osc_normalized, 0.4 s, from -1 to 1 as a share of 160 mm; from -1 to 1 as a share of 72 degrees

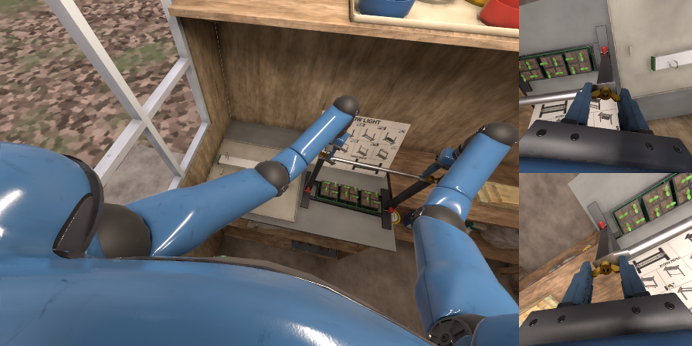R 614 -500 326, 0 0 -100, 32 95 0, 41. L 615 -101 326, 0 0 -100, 33 94 0, 41. Base. Camera 96 18 952, 49 14 -86, 27 -96 0

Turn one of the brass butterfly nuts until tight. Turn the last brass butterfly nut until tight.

[-0.006, 0.003, 0.000, 0.002, 0.001, -0.457, 0.97, 0.000, -0.003, -0.002, 0.001, 0.000, -0.464, 0.34, 0.000, 0.000, 0.000]
